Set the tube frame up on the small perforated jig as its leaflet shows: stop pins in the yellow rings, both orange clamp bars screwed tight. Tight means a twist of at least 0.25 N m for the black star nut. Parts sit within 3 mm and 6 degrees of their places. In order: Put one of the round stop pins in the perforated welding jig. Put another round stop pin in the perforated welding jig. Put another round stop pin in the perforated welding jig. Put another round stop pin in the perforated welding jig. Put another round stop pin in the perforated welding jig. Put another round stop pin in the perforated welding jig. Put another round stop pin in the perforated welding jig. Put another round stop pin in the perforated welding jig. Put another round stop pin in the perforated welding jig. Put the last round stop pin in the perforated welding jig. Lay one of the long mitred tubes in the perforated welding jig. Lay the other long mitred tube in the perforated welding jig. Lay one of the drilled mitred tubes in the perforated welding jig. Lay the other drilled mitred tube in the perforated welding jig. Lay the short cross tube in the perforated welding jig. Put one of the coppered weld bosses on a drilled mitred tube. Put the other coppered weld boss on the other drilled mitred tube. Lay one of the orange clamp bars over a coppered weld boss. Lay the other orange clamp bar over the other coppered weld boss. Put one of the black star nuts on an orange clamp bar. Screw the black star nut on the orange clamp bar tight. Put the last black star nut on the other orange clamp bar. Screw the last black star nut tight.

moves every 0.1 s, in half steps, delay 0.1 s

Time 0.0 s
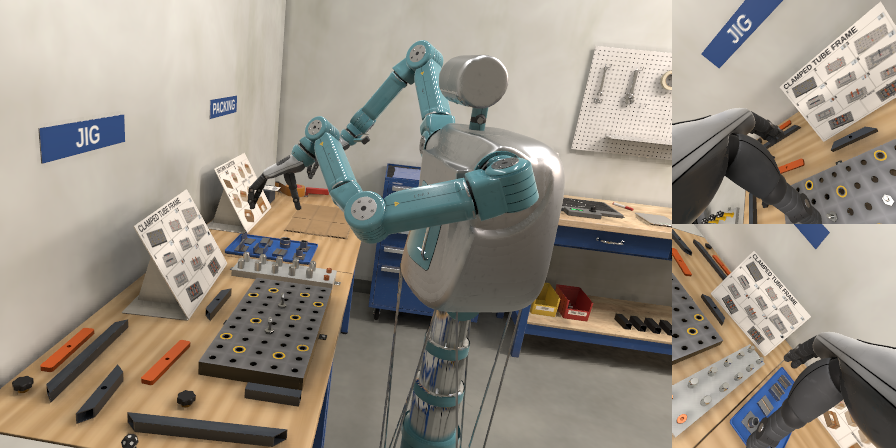C518 R500596680500600500401500487096t515488623i521606624m504606625e568494672 L469594570500600500599500513096t515512623i521394624m504394625e526581519

hold
R500506500 L500506500e503514508
R500520500e502522503 L500520500e508538519
R500538500e502538506 L500538500e513560528
R498546501e503546508 L498546501e514568529
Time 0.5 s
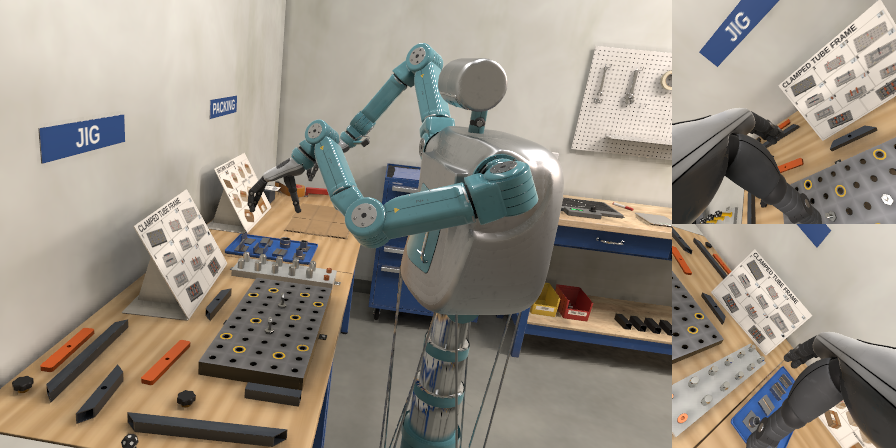C518 R500599680500600500401500487096t515488623i521606624m504606625e568496672 L469597570500600500599500513096t515512623i521394624m504394625e527585521

R500544500e502546503 L498546501e513566528
R500534500e502536496 L500534500e511556529
R502516499e504520495 L502516499e511536529
Le508514519
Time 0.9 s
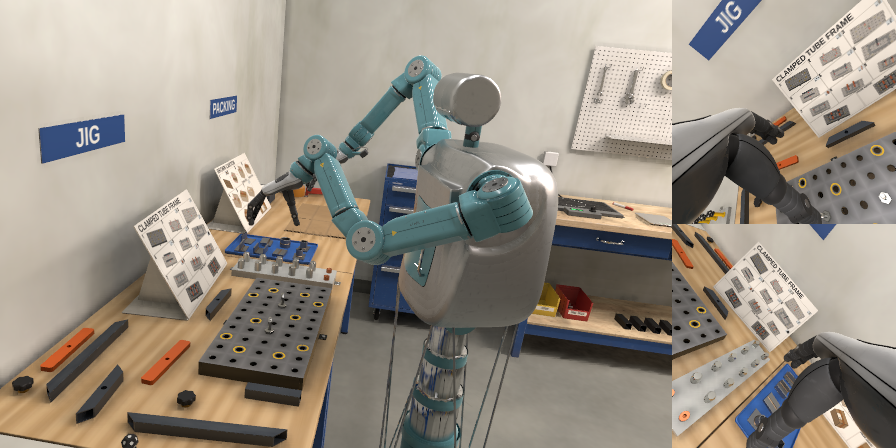C518 R500608680500600500401500487096t515488623i521606624m504606625e568505673 L469605570500600500599500513096t515512623i521394624m504394625e530599527

hold
hold
L500502500
hold
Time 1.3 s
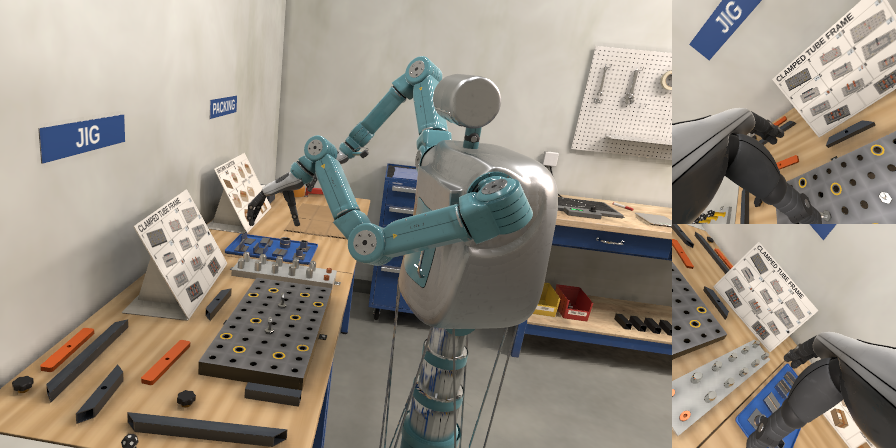C518 R500607680500600500401500487096t515488623i521606624m504606625e569505673 L469605570500600500599500513096t515512623i521394624m504394625e531601529

B501506494
B502517481
B505531465
B508543451
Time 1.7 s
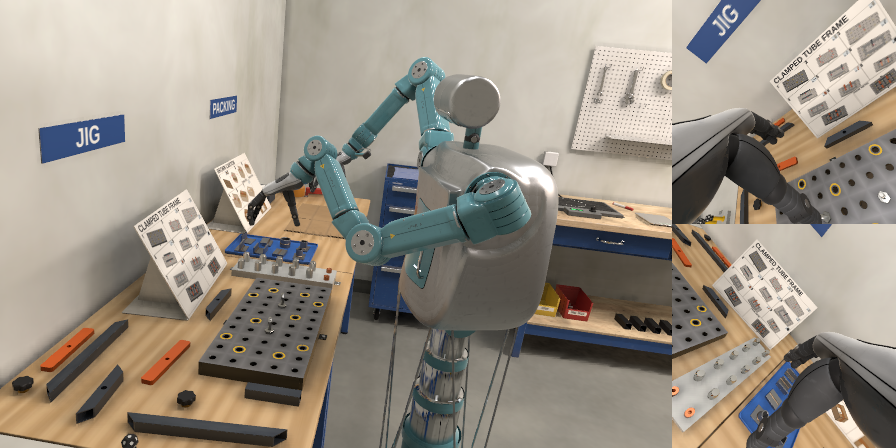C518 R503608680500600500401500490096t515488623i521606624m504606625e571505670 L469605571500600500599500511096t515512623i521394624m504394625e530601527

B510552440
B511557434
B511559432
B511557435
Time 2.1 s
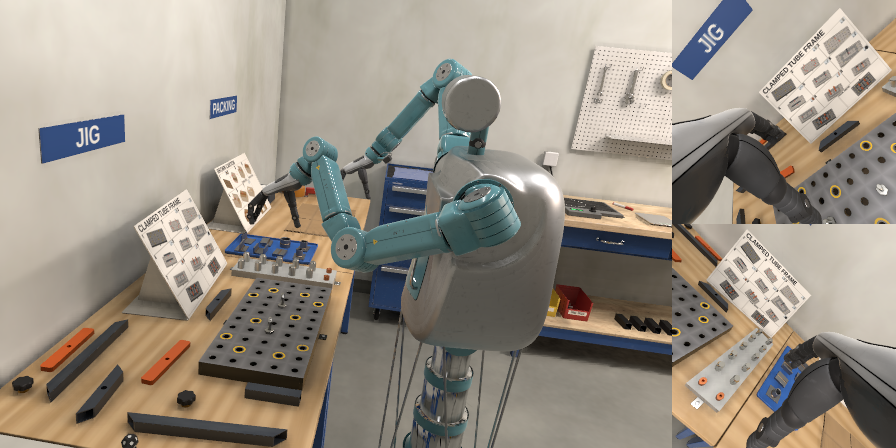C518 R521608672500600500400500507096t515488623i521606624m504606625e587506651 L469605570500600500600500493096t515512623i521394624m504394625e522601518

B510551441
B508542451
B505531463
B503518478
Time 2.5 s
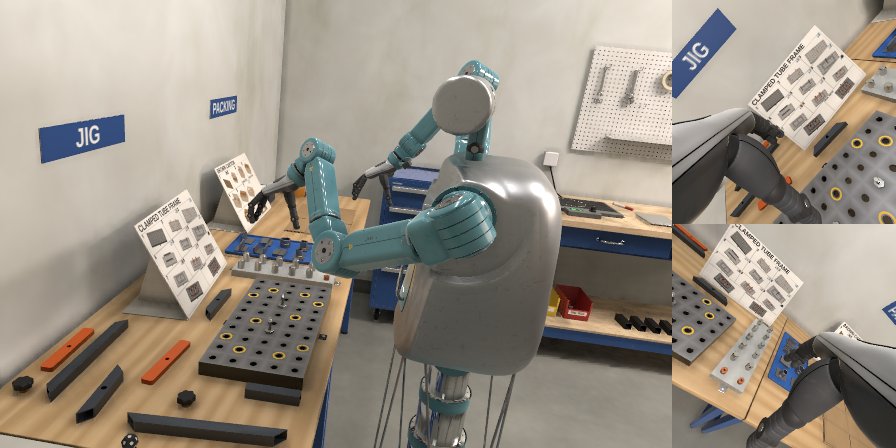C518 R540607659500600500403500526096t515488623i521606624m504606625e600506629 L469605570500600500597500474096t515512623i521394624m504394625e511601509

hold
hold
hold
hold
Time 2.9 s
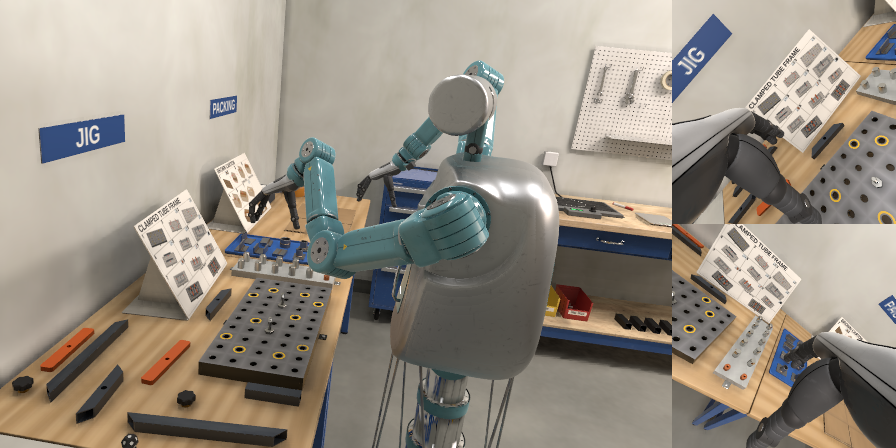C518 R542608658500600500404500529096t515488623i521606624m504606625e602506624 L470605571500600500596500472096t515512623i521394624m504394625e509601507

hold
hold
hold
hold
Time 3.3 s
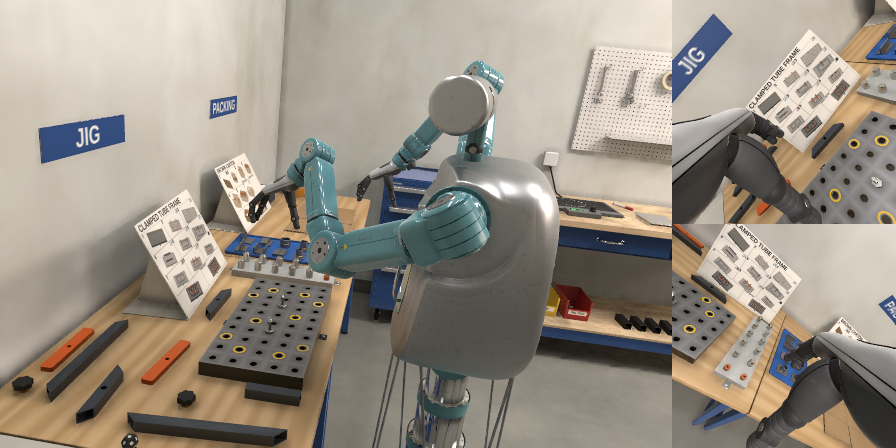C518 R542608658500600500404500528096t515488623i521606624m504606625e602505624 L470605570500600500596500472096t515512623i521394624m504394625e509601508

hold
Ri501500500m501500500
Ri502500500
Ri502500500m502500500
hold
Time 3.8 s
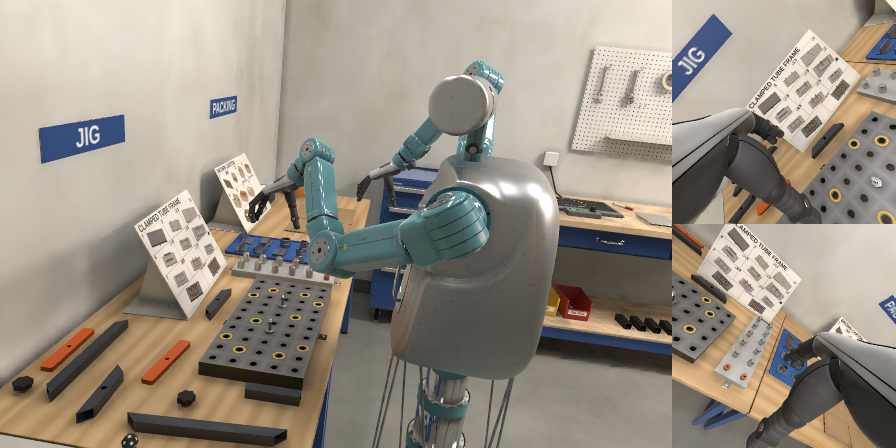C518 R543608658500600500404500529096t515488623i523605624m505606625e602505624 L470605570500600500596500472096t515512623i521394624m504394625e509601507

hold
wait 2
R491516501t500501500i500495501m500498500 L495510476500502500500e483512470
R483534500500500503500t500507501i500490501m500493500 L491520447500506500500e464522437
R481550491498504504500t500512501i501486501m500488500 L484532423500508500500e455528407
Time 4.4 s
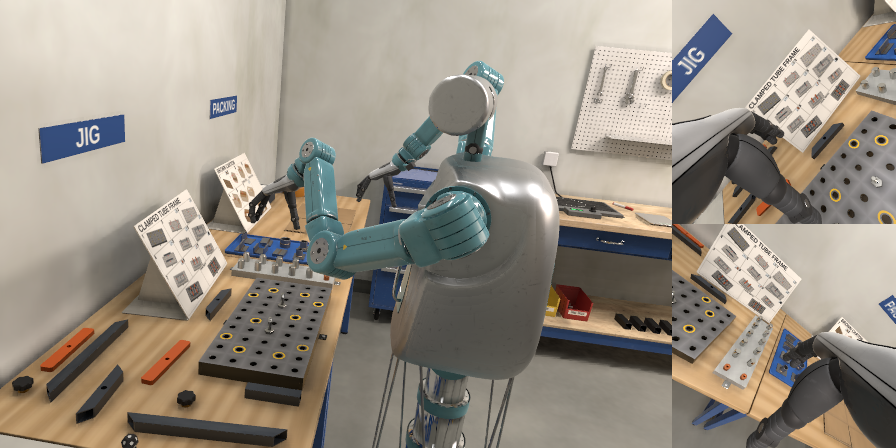C518 R542609658500600500404500529096t515488623i523604625m506606625e602507625 L469606569500600500596500471096t515512623i521394624m504394625e508601505

R484562485500510503500t500515501i501488500m500488500 L483536411500510500500e453524388
R483568480501512502500t500513500i500489500m500488500 L484540403499510498500e456516374
R478568476503510500500t500512500i500489500m500488500 L483540401499510498500e463506367
R468564473507508500500t500513500i500489500m500488500 L482542400500512497500e479506369
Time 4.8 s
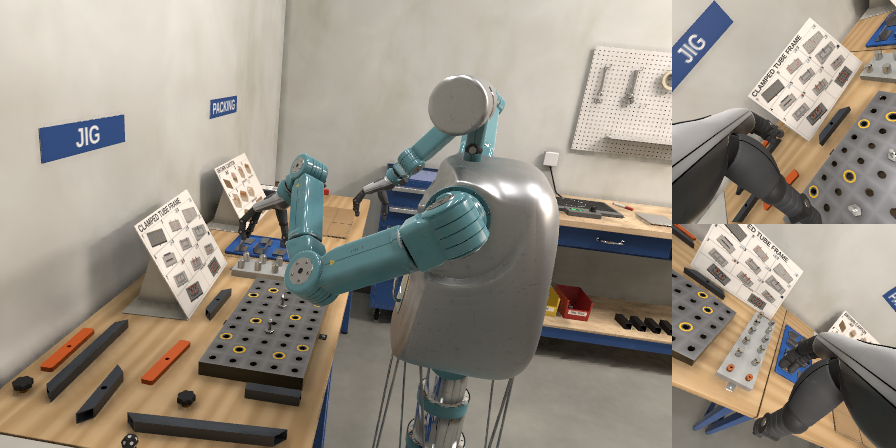C518 R538621655498600499406498534070t515504624i524587626m506591625e611522638 L466613551499600500594501465096t515512623i521394624m504394625e499606483

R458558473510506497500t500512500i500489500m500488500 L480542398500512497500e501516378
R448550473513502498500t500510500i500495500m500488500 L480540398499510498500e515520388
R442546475515500497500t500502500i500494500m500495500 L480540401500510500500
R438542476515498497500t500502500m500495500 L481540402500510500500
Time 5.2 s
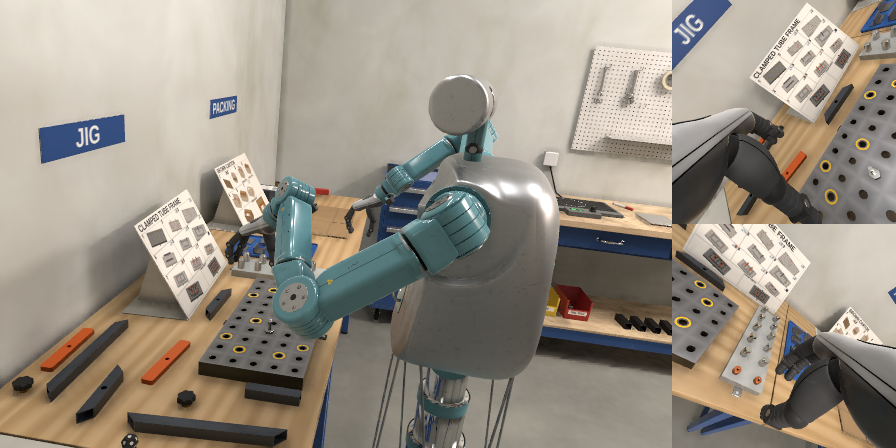C518 R530634650499600506407497538042t515518624i524575626m506576625e612545648 L462622529500600500590500457096t515512623i521394624m504394625e498609456

R438538476514496495500t500499500i500499500m500499500 L483540401499510498500
R439536480512494496500t500506499i500497499m500496499 L482540400499510498500e545506406
R437538484509492496500t500502500i500499500m500499500 L480542401500512500500
R435540488503490498500t500503500i500498500m500498500 L480542401500512500500
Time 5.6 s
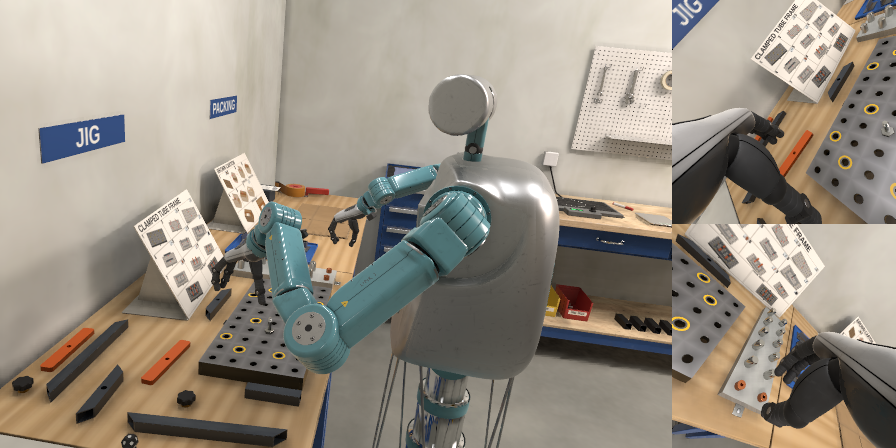C518 R517642645502599515406497535036t515520624i524571625m506572625e606576651 L458630508500600500587500450096t515512623i521394624m504394625e506611435

R435542493496486498500t500500501i500501500m500501500 L481540402500510500500
R441540501488484501500 L483536411500508500500
R448540510484484502500 L486530423500508500500
R452538520481484501500t500500499 L489524441500506500500
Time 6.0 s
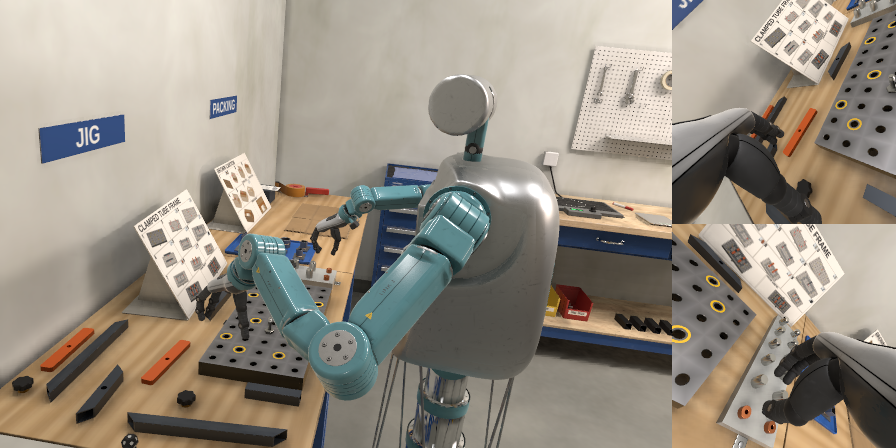C518 R503651644503599513403499526034t515522625i524571625m506571625e596595647 L454639488500600500582500443096t515512623i521394624m504394625e516608417

R455538523481484501500 L493518456500504500500
R467542529487486502500 L495510476
R478550531494488505500 L497504492
R491554521
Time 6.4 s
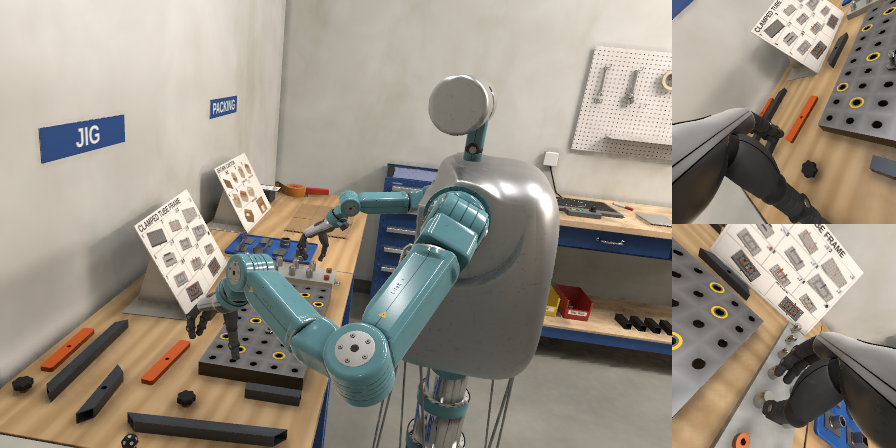C518 R494660648502600501401502514034t515522624i524571625m506572625e589600645 L453643478500600500580500441096t515512623i521394624m504394625e520604410

R499556508 L500500500
R501548502
R500534500
R500518500
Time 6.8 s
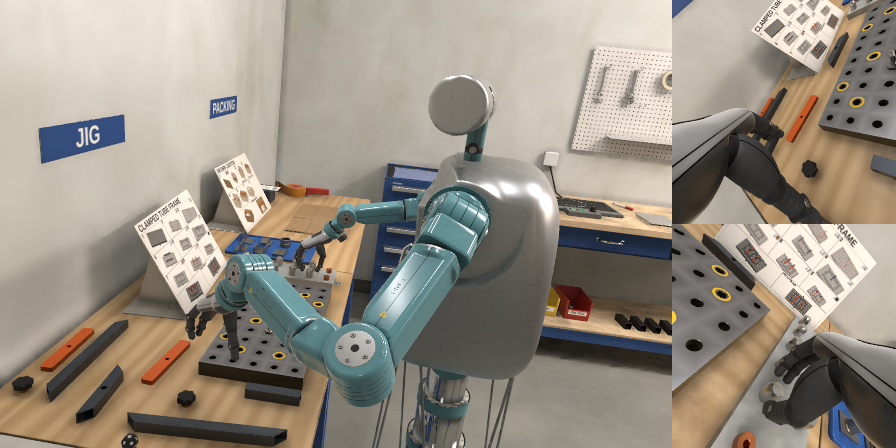C518 R493670651500600499401500512034t515522624i524571625m506572625e586604642 L453643478500600500581500441096t515512623i521394624m504394625e520604410

hold
hold
hold
Rt500504500i500496500m500496500
hold
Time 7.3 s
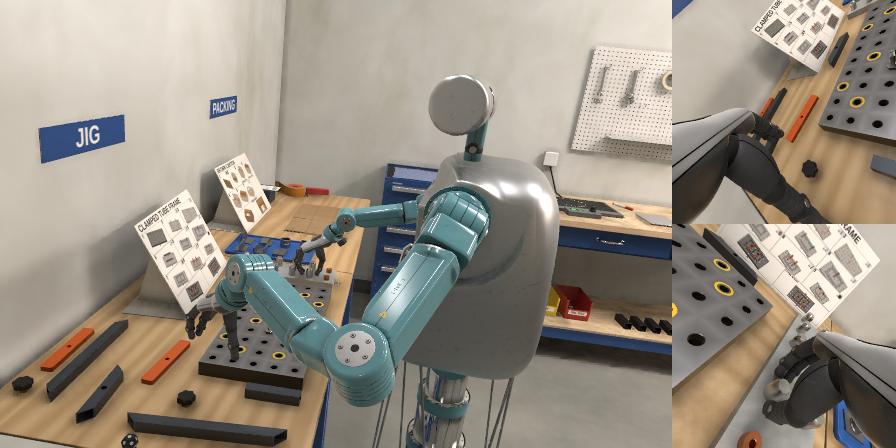C518 R493673651500600500401500512034t515522624i524571625m506572625e586605641 L453643478500600500581500441096t515512623i521394624m504394625e520604410

Ri500496500m500496500
Rt500503500i500496500m500496500
Ri500496500m500496500
Rt500503500i500496500m500496500
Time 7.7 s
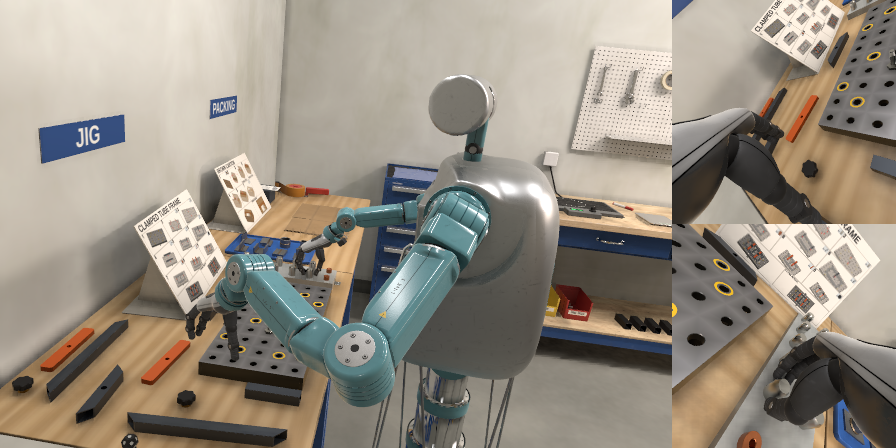C518 R493673651500600500401500512024t515527624i524566625m506566625e586605641 L453643478500600500581500441096t515512623i521394624m504394625e520604410

Rt500503500i500495500m500496500
Rt500503500i500495500m500496500
Rt500499500i500499500m501500500
Rt500504499i499499499m500499499
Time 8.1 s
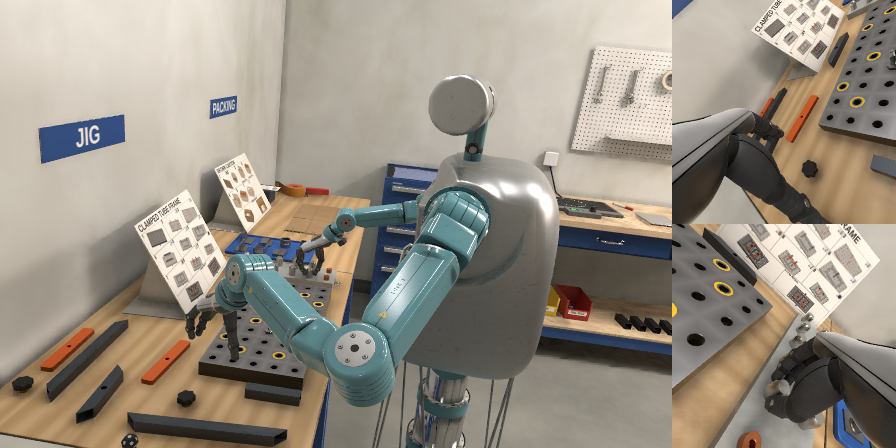C518 R493673651500600500401500512019t516528624i524562626m506562625e586605641 L453643478500600500581500441096t515512623i521394624m504394625e520604410

Rt500510497i499497498m500497498
Rt501513497i499495498m499495498
R500484500m500495498
R500456500i499494498
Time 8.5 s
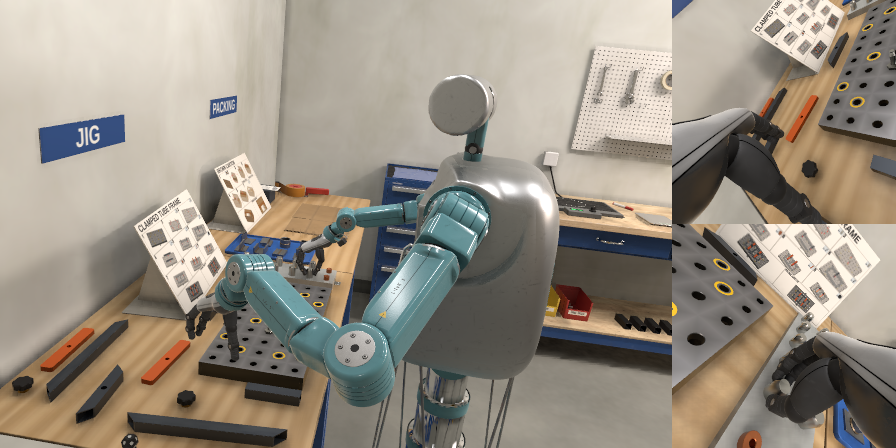C518 R493673651500600500401500512017t515530624i524562625m506562625e586605641 L453643478500600500581500441096t515512623i521394624m504394625e520604410

R499428498m500494498
R498410497
R493414480i499494499
R486434451
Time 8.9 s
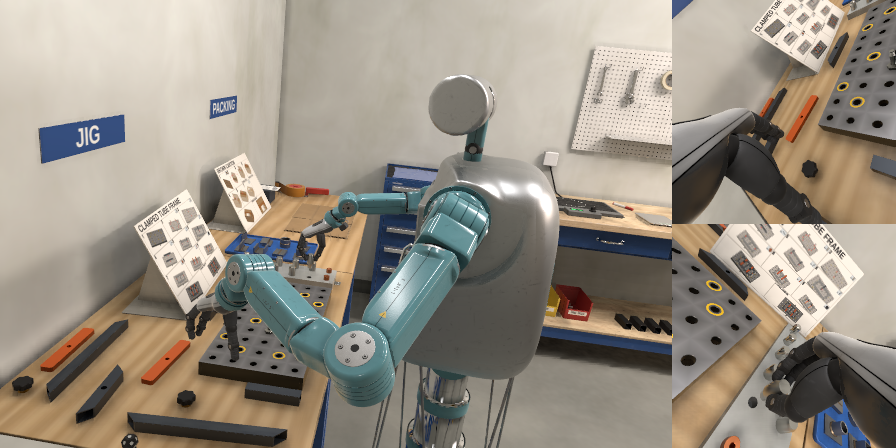C518 R492657650500600500401500512016t515530624i524561625m506562625e588600645 L453643478500600500581500441096t515512623i521394624m504394625e520604410

R478460422
R471480402
R470494393
R469498392
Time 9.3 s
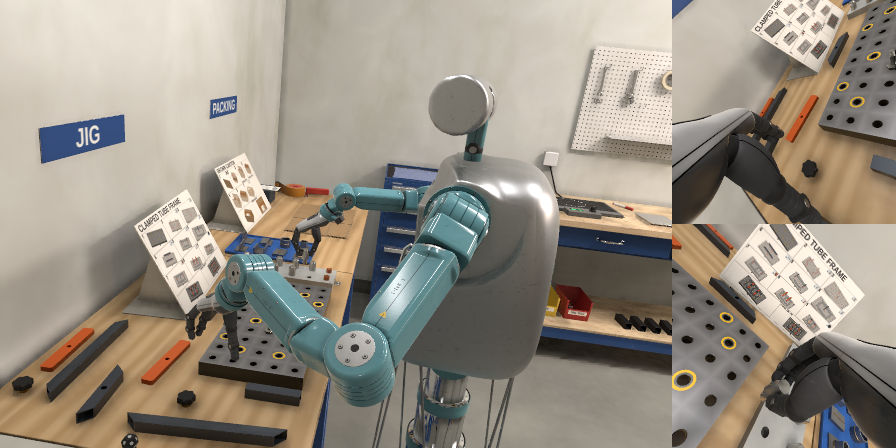C518 R488650633500600500401500512016t515530624i524561625m506562625e584601644 L453643478500600500581500441096t515512623i521394624m504394625e520604410

R467500390
R467500390e443534462
R470500391500498500500
R469498392
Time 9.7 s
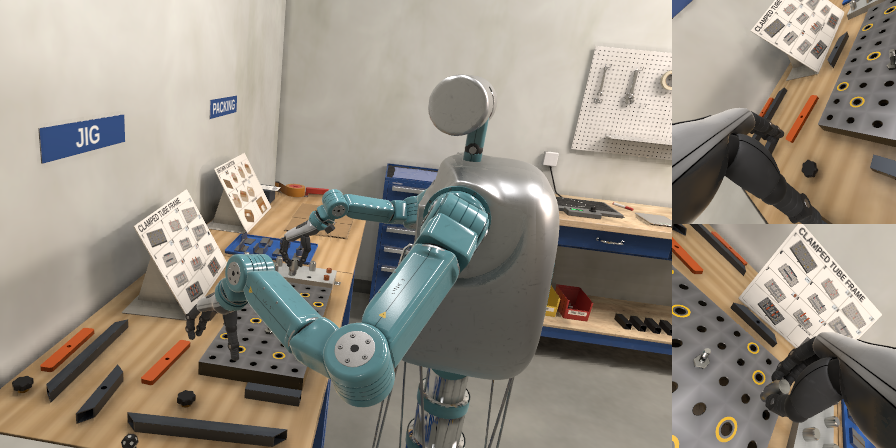C518 R481650610500600500401500512016t515530624i524561625m506562625e574609636 L453643478500600500581500441096t515512623i521394624m504394625e520604410

R470498391
R470500391
R469498392
R469498392
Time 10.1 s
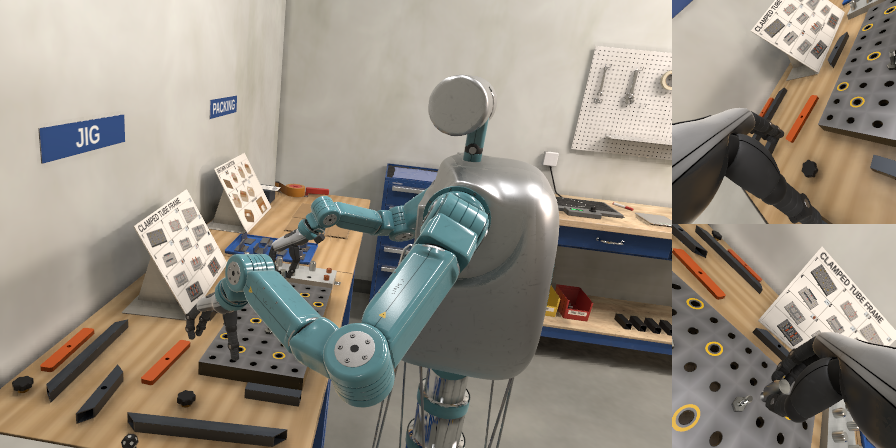C518 R474650586500600500401500511016t515530624i524561625m506562625e561615625 L453643478500600500581500441096t515512623i521394624m504394625e520604410

R469500392
R470500391e445504424
R470498391e446498423
R469498392e450494418
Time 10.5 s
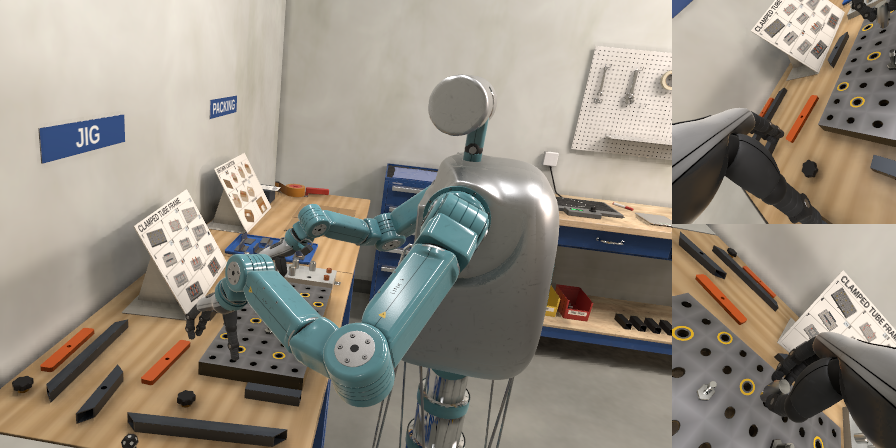C518 R468650563500600500401500511016t515530624i524561625m506562625e548618609 L453643478500600500581500441096t515512623i521394624m504394625e520604410

R469500392e454492412
R470500391e458486412
R471502392e459474419
R472508400e455458431
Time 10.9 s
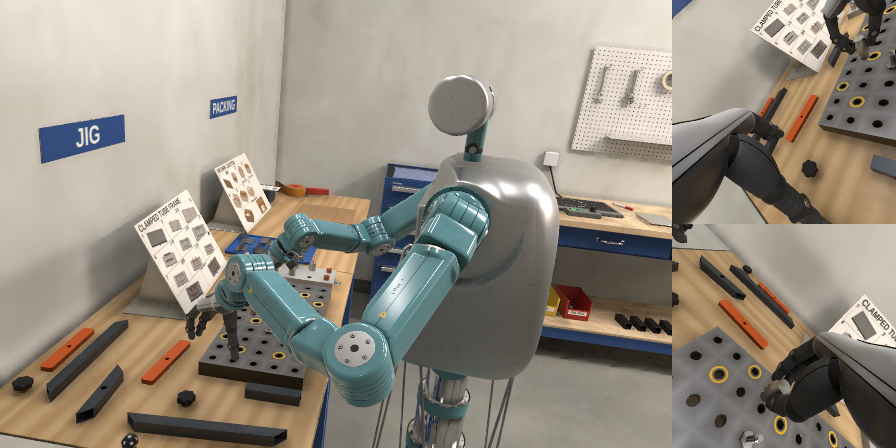C518 R462650543501600500401501511016t515530624i524561625m506562625e538616590 L453643478500600500581500441096t515512623i521394624m504394625e520604410

R479526424e463458453
R487550455e478472474
R494560482e490486490
R499556496e496494498
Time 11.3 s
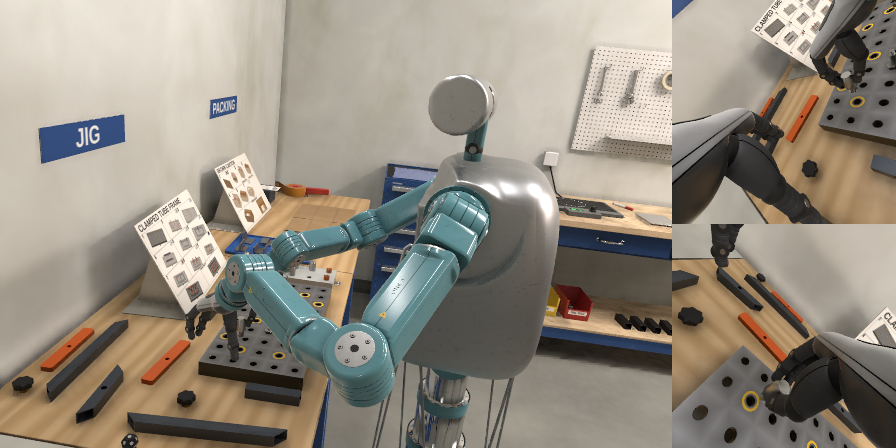C518 R457658525500600501401500511016t516530624i524561625m506562625e531608578 L453643478500600500581500441096t515512623i521394624m504394625e520604410

R500540503e498496501
Re500498503
hold
hold
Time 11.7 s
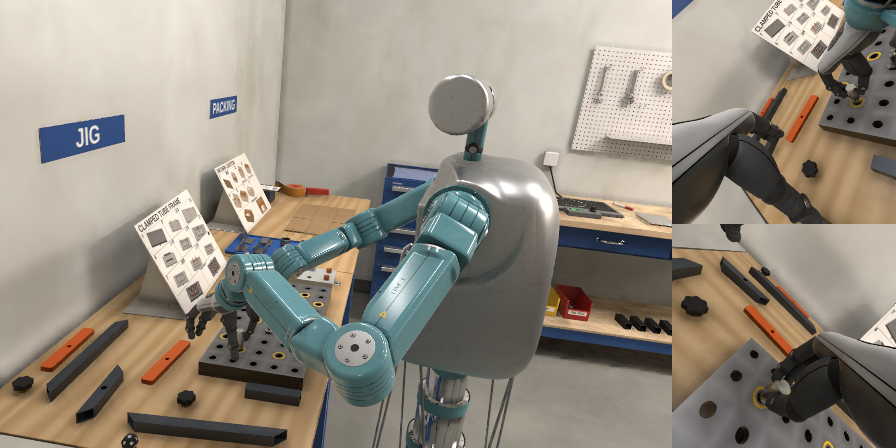C518 R457665526500600500401500511016t516530624i524561625m506562625e530607578 L453643478500600500581500441096t515512623i521394624m504394625e520604410

R500500500
R499502498498500501500e497498502
R499506498e495496504
R500508500e497496502
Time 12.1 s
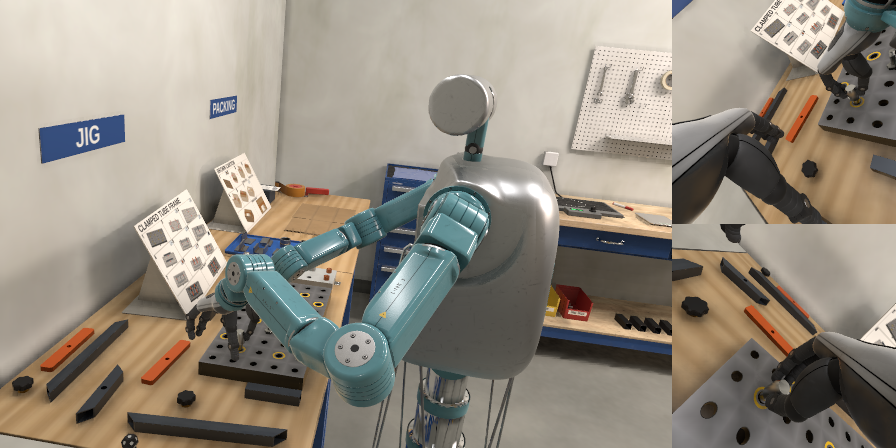C518 R457665525499600500401499511016t516530624i524561625m506562625e530607578 L453643478500600500581500441096t515512623i521394624m504394625e520604410

R501510502e500498500
R500512500e499498498
R500512500e500500497
R500510500e500502497
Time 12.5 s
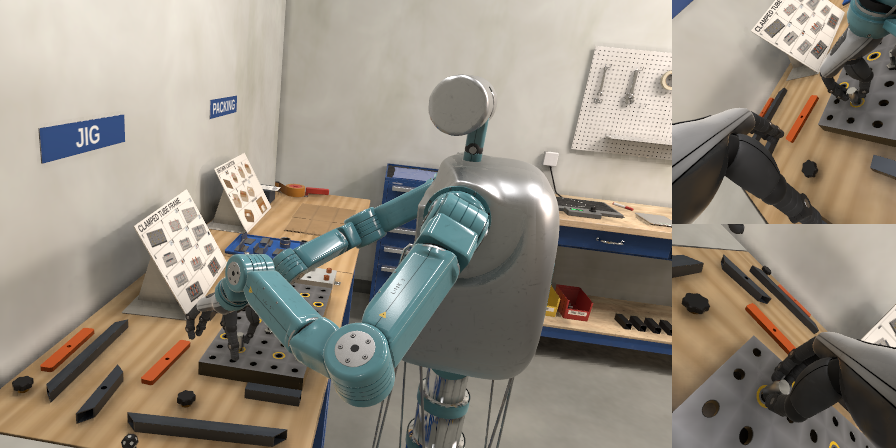C518 R457668525499600499401499511016t516530624i524561625m506562625e529606578 L453643478500600500581500441096t515512623i521394624m504394625e520604410

R500510500e502502496
R500512500
R500508500
hold
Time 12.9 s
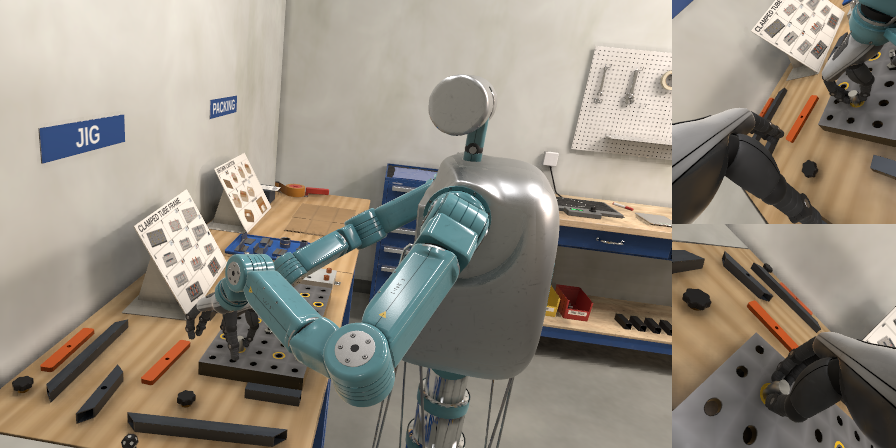C518 R457670525499600499401500511016t516530624i524561625m506562625e530607577 L453643478500600500581500441096t515512623i521394624m504394625e520604410

hold
R500502500t500506498i499497499m500497499
Rt499500500i500499500m500499500
Rt500499500i500501500m500501500
Rt500499500i500502500m500502500
Rt500498500i500503500m500503500
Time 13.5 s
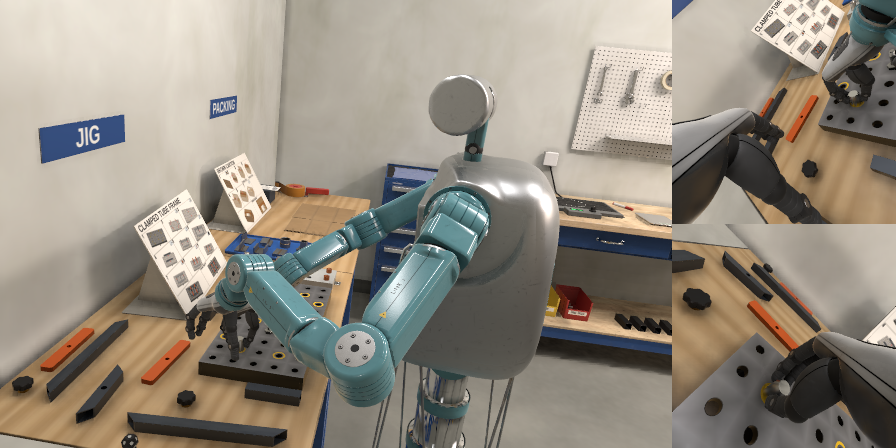C518 R457670525499600499401499511019t516528624i524562625m506563625e530607577 L453643478500600500581500441096t515512623i521394624m504394625e520604410

Rt500498500i500503500m500503500
Rt500494500i500508500m500507500
Rt500495500
hold
hold
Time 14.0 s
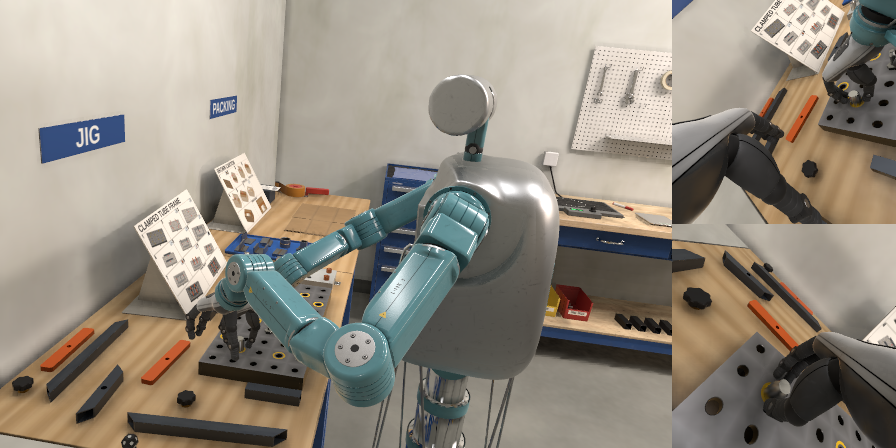C518 R457670525499600499401499511031t515523624i524569625m506570625e530607577 L453643478500600500581500441096t515512623i521394624m504394625e520604410

R500484500e491490509
R500456500e482472520
R501436509e482466533
R503430525e487470544
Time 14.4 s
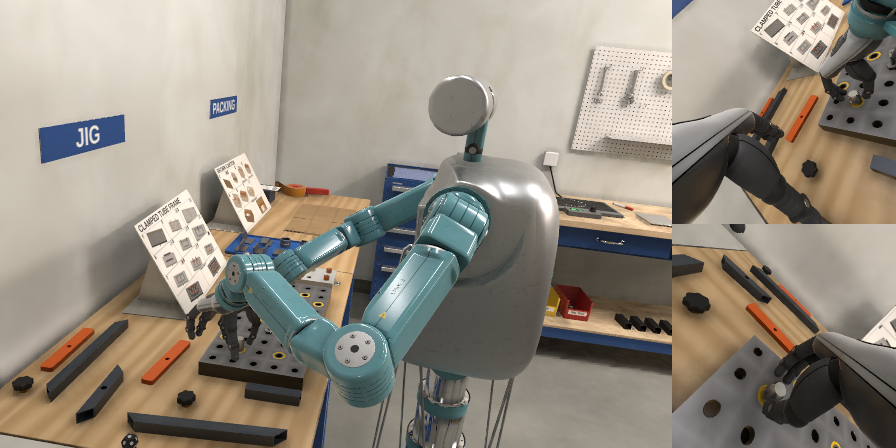C518 R457666525499600499401499511034t515522624i524571625m506571625e528605579 L453643478500600500581500441096t515512623i521394624m504394625e520604410

R509446550e497482564
R513470579500500500500e509492585
R516492604e523500597
R518500613
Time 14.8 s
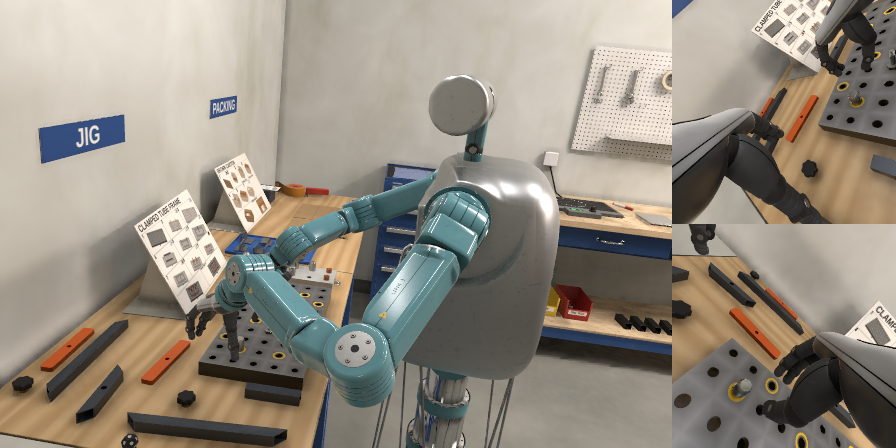C518 R459655536499600499401499511034t515522624i524571625m506571625e527600593 L453643478500600500581500441096t515512623i521394624m504394625e520604410

R519504615
R519506615
R519506615
R519506615
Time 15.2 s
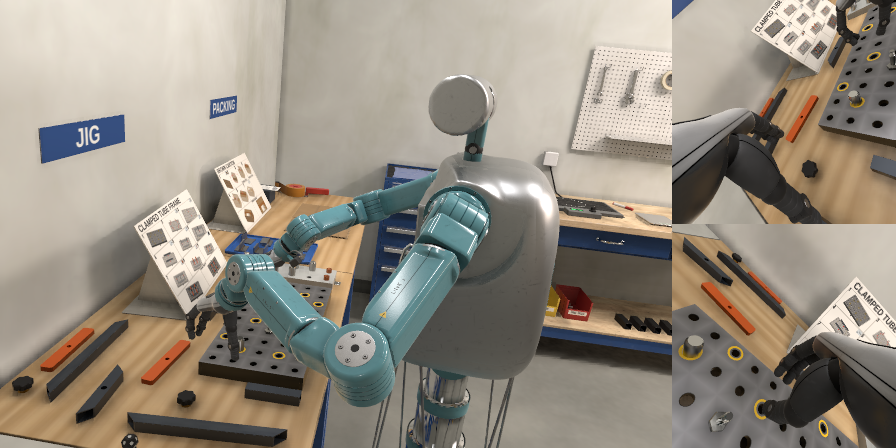C518 R463655560499600499401499511034t515522624i524571625m506571625e536601613 L453643478500600500581500441096t515512623i521394624m504394625e520604410

R519506615
R519504615
R521504614
R519506615e552474554
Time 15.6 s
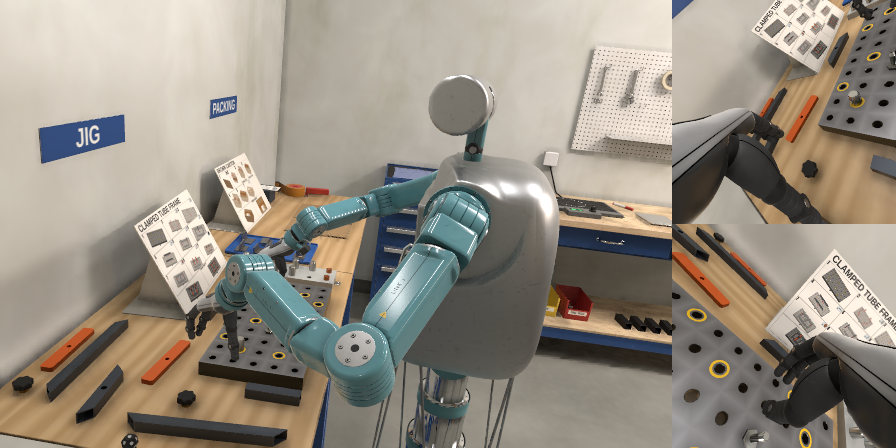C518 R467656585499600499401499511034t515522624i524571625m506571625e548599629 L453643478500600500581500441096t515512623i521394624m504394625e520604410

R519504615
R519504615
R519506615
R519504615502500499500
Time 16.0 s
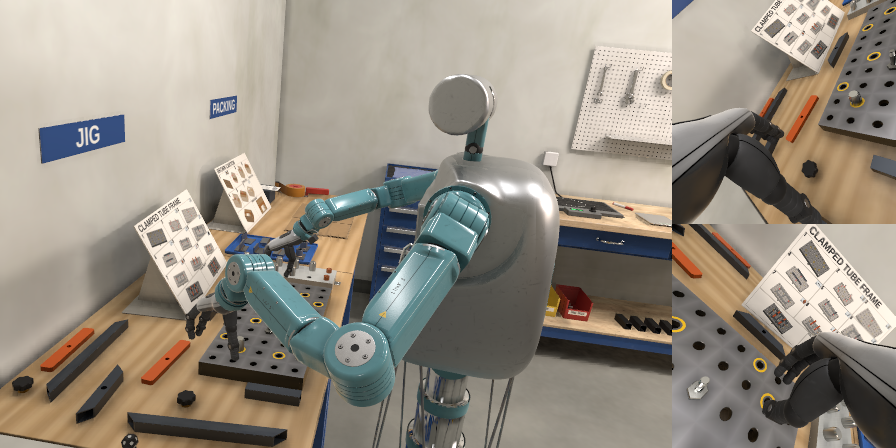C518 R471657609499600499401499511034t515522624i524571625m506571625e559593639 L453643478500600500581500441096t515512623i521394624m504394625e520604410

R519504615
R519504615
R518508610e522478516
R517512606
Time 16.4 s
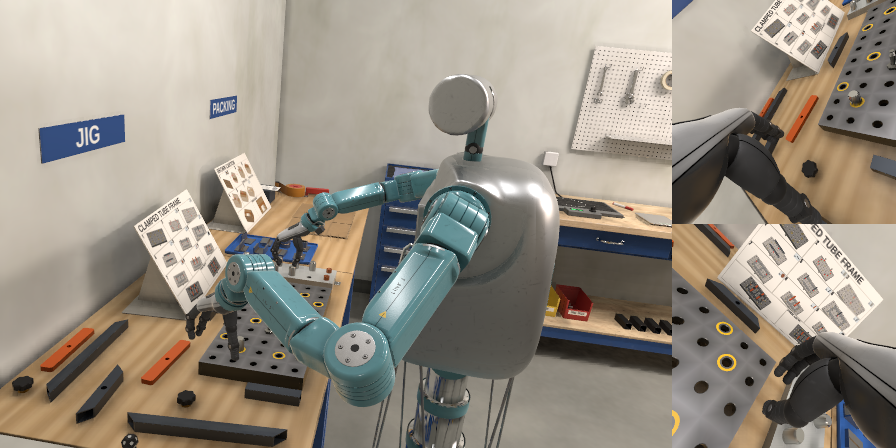C518 R474658630500600500401500511034t515522624i524571625m506571625e568589645 L453643478500600500581500441096t515512623i521394624m504394625e520604410

R513528587
R509552553
R505564524
R500558507 L500500500
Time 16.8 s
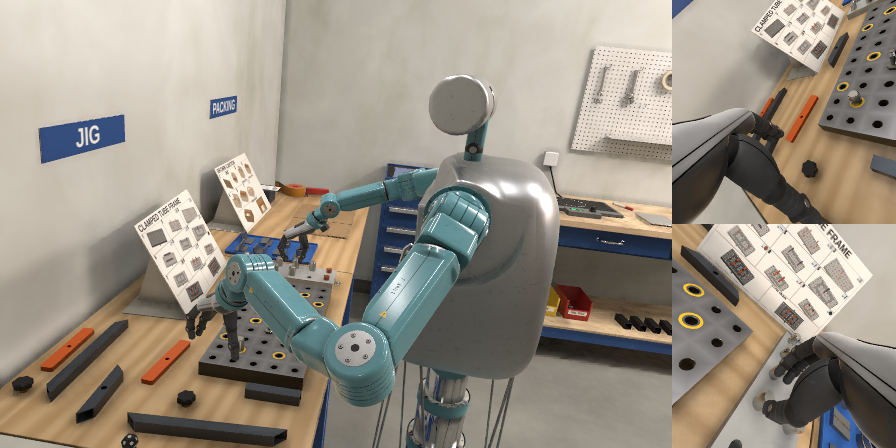C518 R478664651500600500401500511034t515522624i524571625m506571625e569589645 L453643478500600500581500441096t515512623i521394624m504394625e520604410

R500540503
R500518500
hold
hold
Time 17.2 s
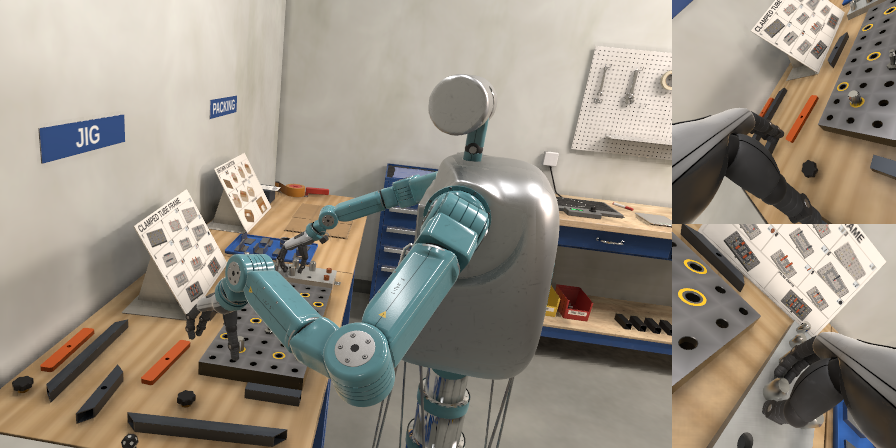C518 R478673653500600500401500511034t515522624i524571625m506571625e566594643 L453643478500600500581500441096t515512623i521394624m504394625e520604410

hold
Rt500505500i500495500m500496500
hold
Ri500495500m500496500
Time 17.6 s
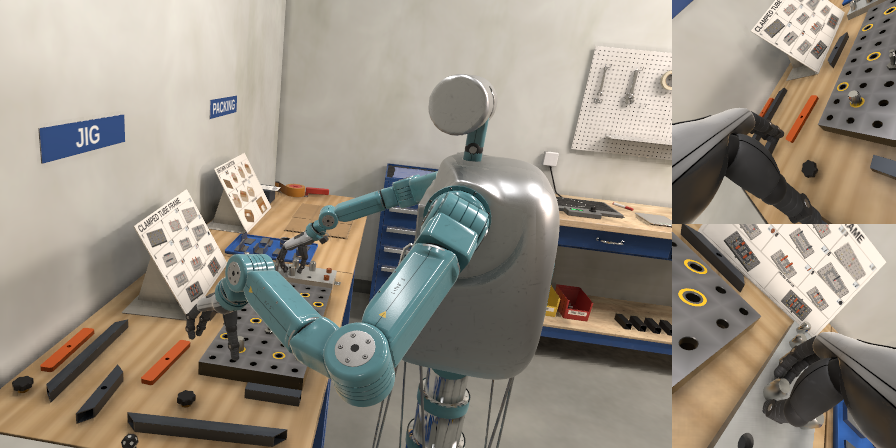C518 R478673652500600500401500511029t515525624i524568626m506569625e566594643 L453643478500600500581500441096t515512623i521394624m504394625e520604410

Rt500503500i500495500m500495500
Rt500503500i500495500
Rt500503500i500494500m500495500
Rt500504500i500499500m500495500
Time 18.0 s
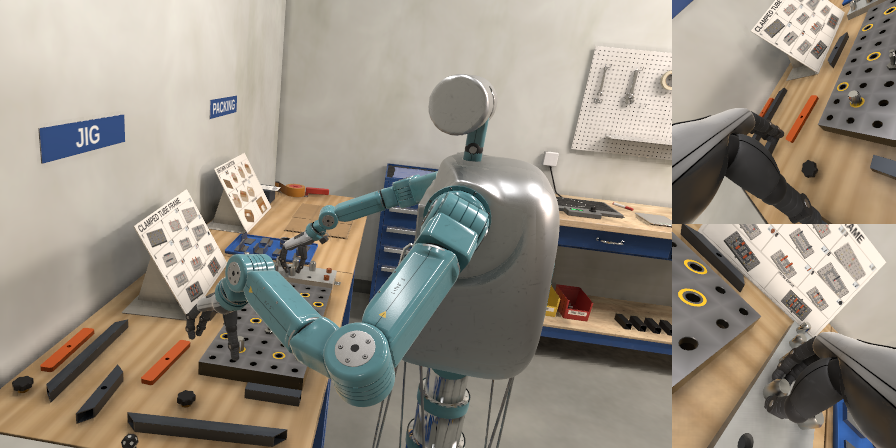C518 R478673652500600500401500511020t516528624i524563626m506564625e566594643 L453643478500600500581500441096t515512623i521394624m504394625e520604410

Rt500499500m500495500
Rt500503499i499496499m500499499
Rt500508498i499493498m500498498
Rt500510497
Rm500496499
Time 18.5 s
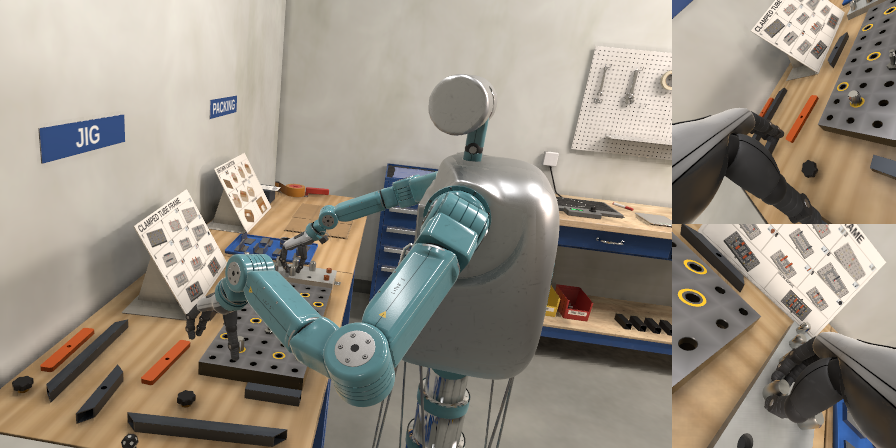C518 R478673652500600500401500511018t515529624i524561626m506562625e566594643 L453643478500600500581500441096t515512623i521394624m504394625e520604410

R500484500t501509498
R500456500
R496438488i499494498m500496498
R490440465t502510498
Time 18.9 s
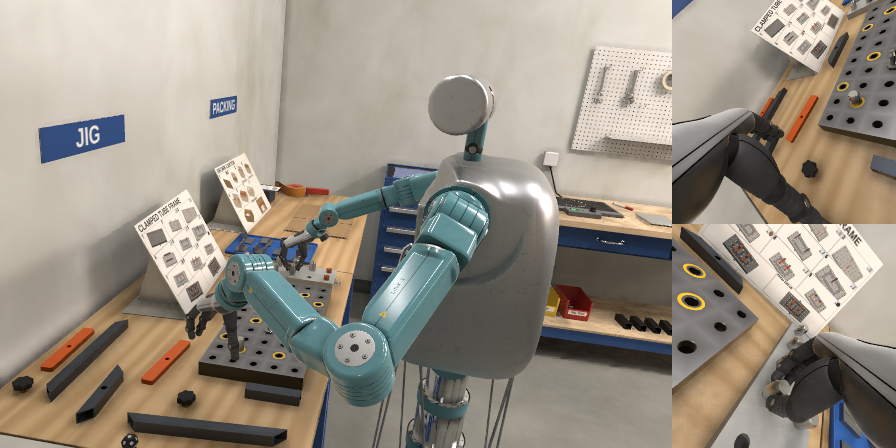C518 R478669652500600500401500511017t515530624i524561625m506562625e568592644 L453643478500600500581500441096t515512623i521394624m504394625e520604410

R482458434499500498500t502511497m500495497
R473478408t502513497i498493498
R469494392e467508485
R469498389
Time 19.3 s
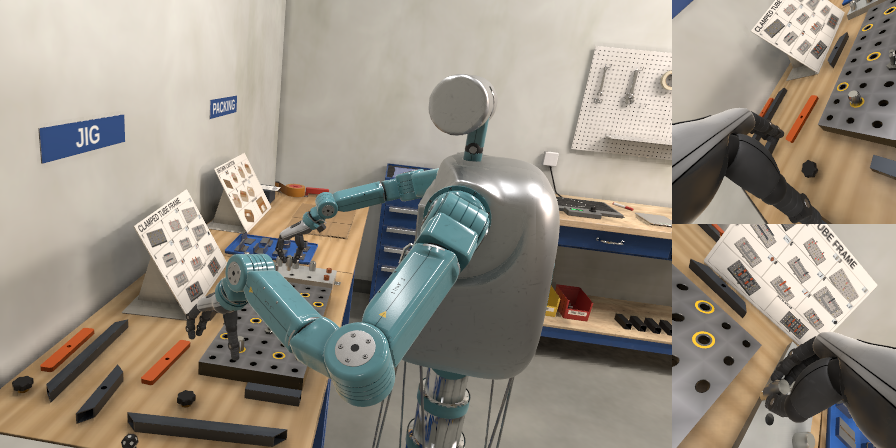C518 R474660640500600500401500511016t515530624i524560625m507561625e567589645 L453643478500600500581500441096t515512623i521394624m504394625e520604410

R469498389m499494498
R469500386
R468500387
R468500387e447520454
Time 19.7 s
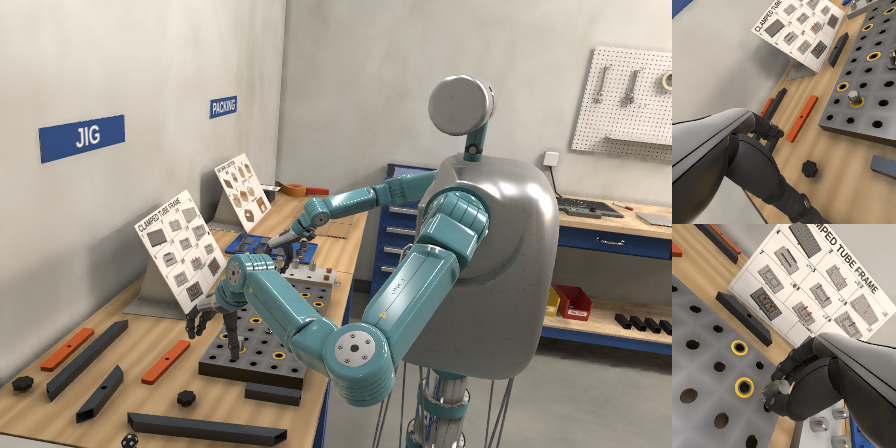C518 R468660616500600500401500511016t515530624i524561626m506562625e558593639 L453643478500600500581500441096t515512623i521394624m504394625e520604410

R468498387e444516449
R468498387e443516442
R468498387e444518437
R469500389e445516431
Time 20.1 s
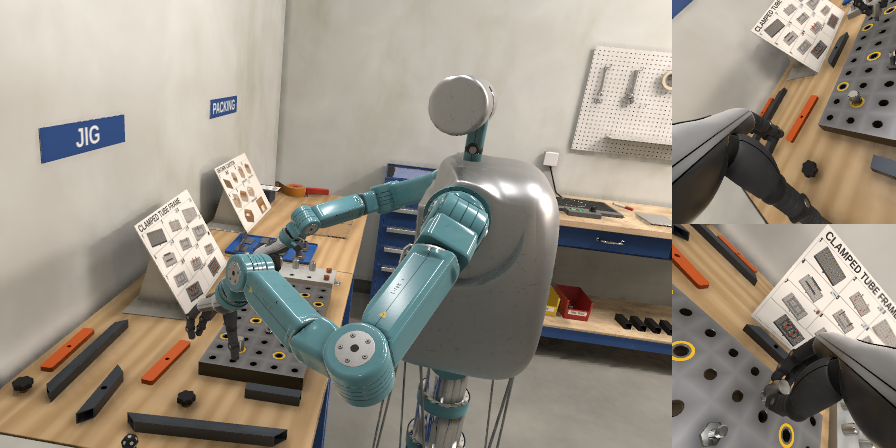C518 R461660592500600500401500511016t515530624i524561626m506561625e546597628 L453643478500600500581500441096t515512623i521394624m504394625e520604410

R471500388e448512424
R469498386e449508416
R468498387e453506411
R469500389e458502404
